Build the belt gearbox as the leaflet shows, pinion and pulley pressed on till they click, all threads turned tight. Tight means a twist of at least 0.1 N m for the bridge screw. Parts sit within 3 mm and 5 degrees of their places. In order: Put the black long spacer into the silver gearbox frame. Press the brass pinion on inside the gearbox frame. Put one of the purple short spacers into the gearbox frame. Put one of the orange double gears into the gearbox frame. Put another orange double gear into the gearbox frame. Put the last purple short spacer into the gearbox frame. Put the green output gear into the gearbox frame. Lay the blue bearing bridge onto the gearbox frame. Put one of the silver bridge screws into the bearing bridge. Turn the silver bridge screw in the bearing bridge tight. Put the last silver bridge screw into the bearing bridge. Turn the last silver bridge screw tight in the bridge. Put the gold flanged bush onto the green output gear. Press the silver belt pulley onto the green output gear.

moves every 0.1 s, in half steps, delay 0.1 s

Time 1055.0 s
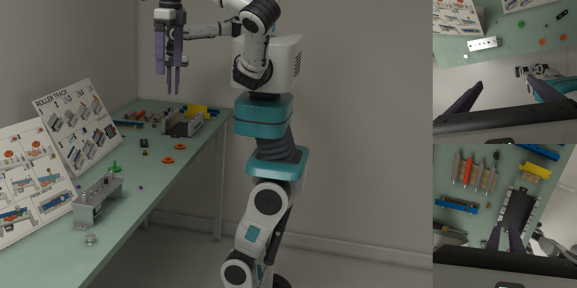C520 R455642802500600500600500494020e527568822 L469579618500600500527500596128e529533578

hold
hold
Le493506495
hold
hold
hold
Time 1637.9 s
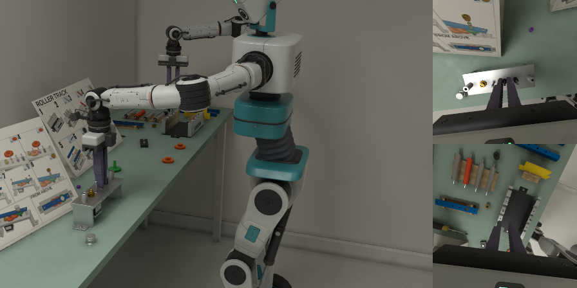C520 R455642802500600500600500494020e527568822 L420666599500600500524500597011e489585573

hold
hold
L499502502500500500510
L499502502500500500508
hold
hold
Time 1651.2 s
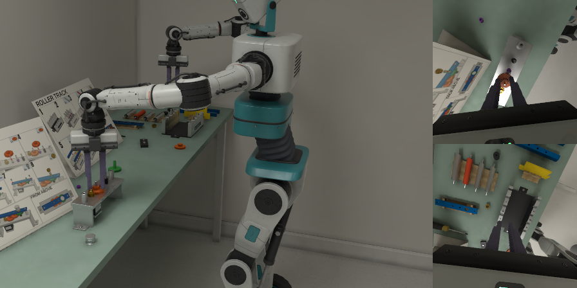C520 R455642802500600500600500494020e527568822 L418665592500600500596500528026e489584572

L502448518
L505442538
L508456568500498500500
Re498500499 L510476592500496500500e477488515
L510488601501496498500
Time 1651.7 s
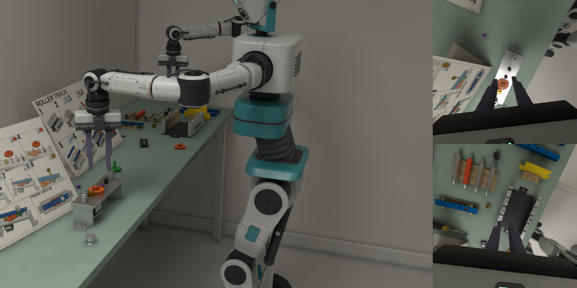C520 R455642802500600500600500494020e527568822 L419652603499600500596501530040e489582572

L512494601501496498500
L514498602501496498500
L512500601500496500500
L512502601500494500500
Re498500499 L513504604e456494543
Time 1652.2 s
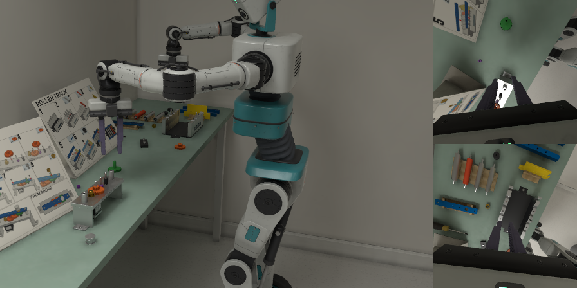C520 R455642802500600500600500494020e527568822 L422651631500600499594501534040e479581580

L516504603503496499500e455490549
L519504600502494501500
L524508599502494501500
L526510600502496501500
L528510599500496500500
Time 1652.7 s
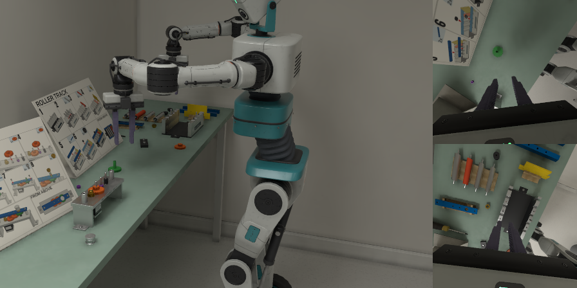C520 R455642802500600500600500494020e527568822 L427652660500600500592500539040e466580594

L531510598501494498500
L534512595503494499500e468502567
L537514594502494501500e471500568
L541516593e474506573
L544518592500496500500e477510575
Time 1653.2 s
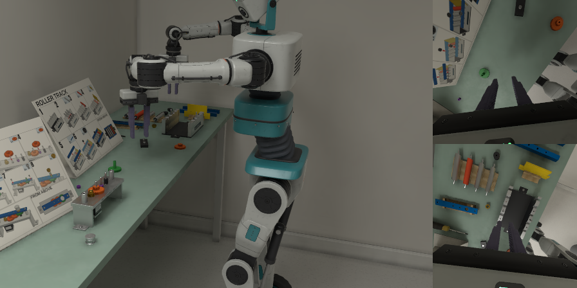C520 R455642802500600500600500494020e527567822 L437656687500600500590500543040e456581613

L544516590500494500500e483506577
L547516589502494501500
L550518588503496499500
L552520587503496499500
L553522585500496500500
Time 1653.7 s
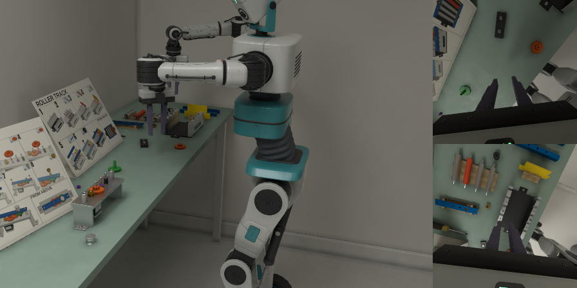C520 R455642802500600500600500494020e527568822 L450661712500600500588500548040e452584636

L553522585500496500500e509512587
L550524586502496501500e515512587
L549526583502496501500e521518583
L548528576502496501500e525520578
L541530567e526520566
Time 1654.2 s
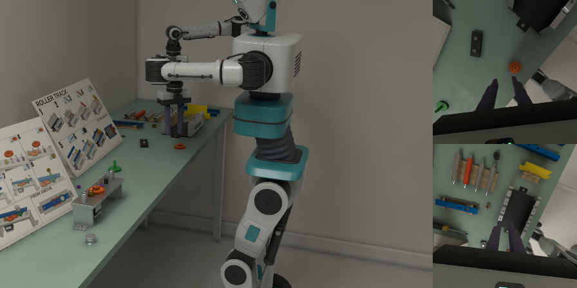C520 R455642802500600500600500494020e527568822 L464668736500600499586500551040e456588660

L525528542
L509524516
L501514503
hold
L500500500
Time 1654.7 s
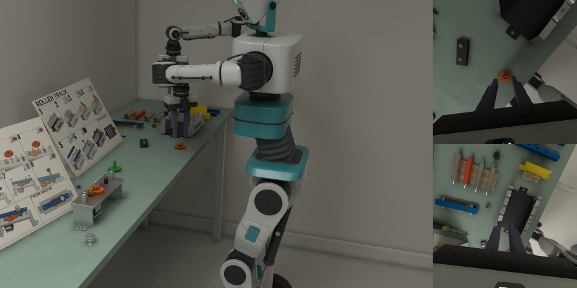C520 R455642802500600500600500494020e527568822 L469674744500600500586500552040e460593670

L500500500500498500500
hold
hold
hold
L500512500
L500524500500502500500
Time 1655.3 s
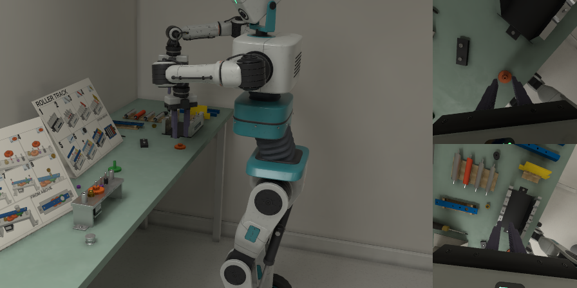C520 R455642802500600500600500494020e528568822 L469674744500600500585500552040e460593670

L500532500
L500534500
L500528500
L500518500
L500510500
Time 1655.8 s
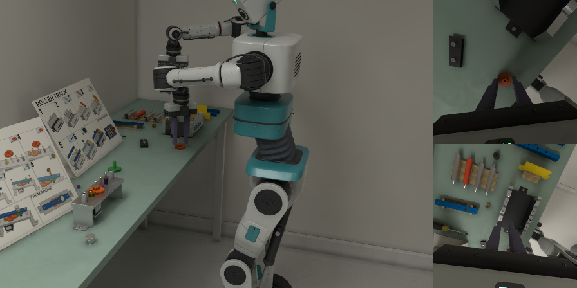C520 R455642802500600500600500494020e528568822 L469681744500600500586500552040e461597671

hold
hold
L500500500500500500460
hold
hold
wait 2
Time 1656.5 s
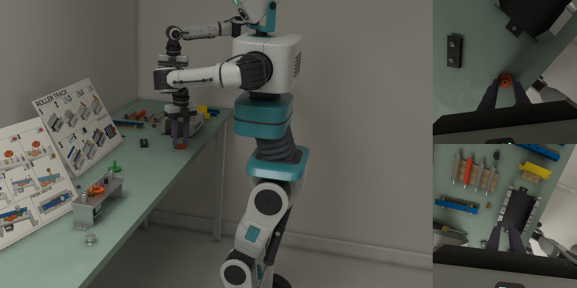C520 R455642802500600500600500494020e528568822 L469683743500600500586500552026e461598671

hold
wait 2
L500480500
L498460493
L496448466500496500500e479464466
L493444435500494500500
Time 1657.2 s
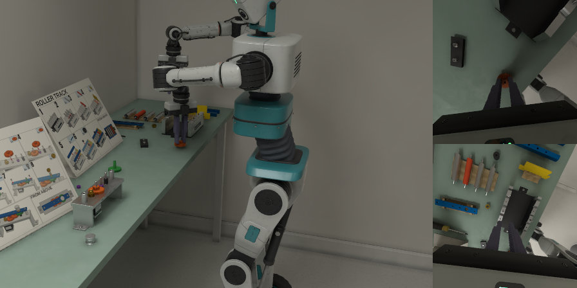C520 R455642802500600500600500494020e528568822 L469678743500600500586500552019e460596670

L490448415501492498500
L489458406499492497500
L489464401496492499500
L491468402498490499500e489474408
L490470399498490499500e496474406
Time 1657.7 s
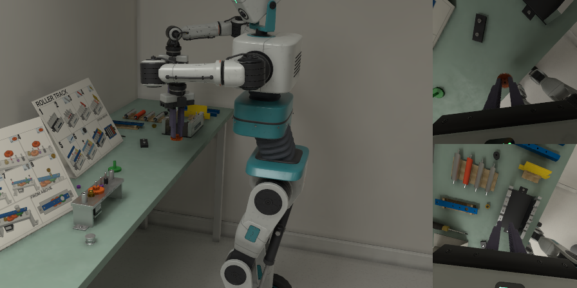C520 R455642802500600500600500494020e527568822 L466665720500600501582500558019e453587647

L488472399498490499500e503480403
L487474401499490497500e510482397
L485476400498490499500
L481478398496488499500
L479478400496488499500
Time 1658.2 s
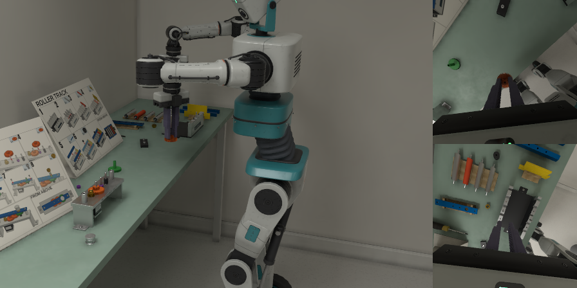C520 R455642802500600500600500494020e527568822 L463657693499600501576500565019e455581618

L474478400498490499500
L472480401500490500500
L469484402498488499500
L465486403498488499500e559492426
L460486405498488499500
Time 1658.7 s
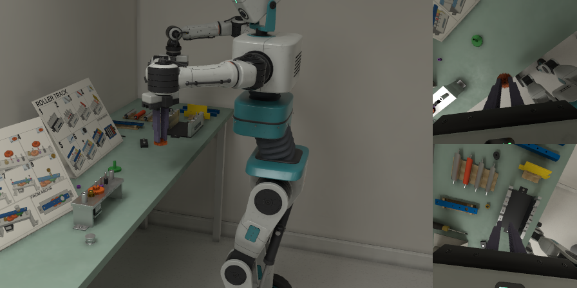C520 R455642802500600500600500494020e528568822 L456652665500600501568499573019e469580591

L457488406498488499500
L454490409497490501500
L451492410497490501500
L449496410499490502500
L447498411500490500500
